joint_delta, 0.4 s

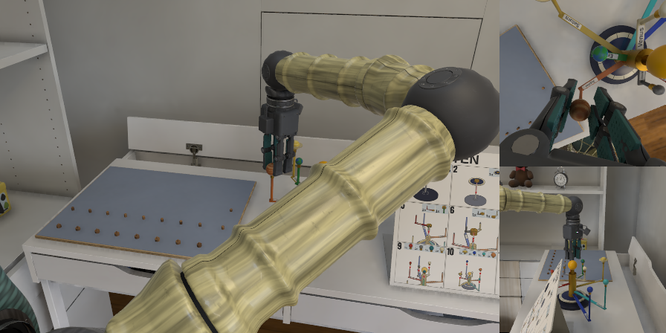R joints 132 51 47 95 -65 -80 82, 765 -383 180, 0 1 -100, -77 -64 -1, 29. Torso joints 474. Camera -195 -419 669, 88 10 -46, 11 -99 0

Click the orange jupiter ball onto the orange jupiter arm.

R500499500498501499499514
